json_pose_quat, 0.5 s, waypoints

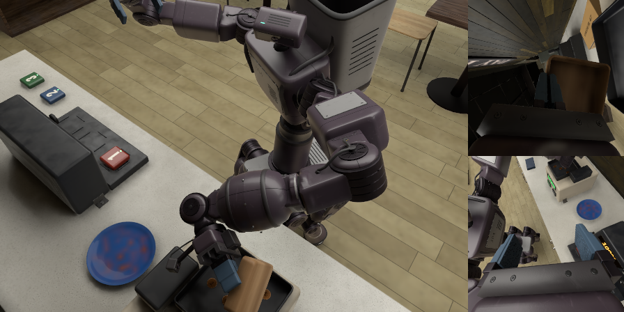R 551 -88 1401, -16 80 -57, 98 20 1, 94. L 593 607 1184, -2 100 -6, -52 -6 -85, 3. Camera 699 842 1879, -27 -59 -76, -91 41 1
{"right": {"position": [0.551, -0.088, 1.401], "rotation": [0.355, -0.560, -0.688, -0.296], "gripper": 0.094}, "left": {"position": [0.593, 0.607, 1.184], "rotation": [0.658, -0.703, 0.190, 0.190], "gripper": 0.003}}

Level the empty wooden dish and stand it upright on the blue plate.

{"right": {"position": [0.551, -0.089, 1.401]}, "left": {"position": [0.590, 0.608, 1.212], "rotation": [0.574, -0.807, 0.104, 0.090], "gripper": 0.000}}
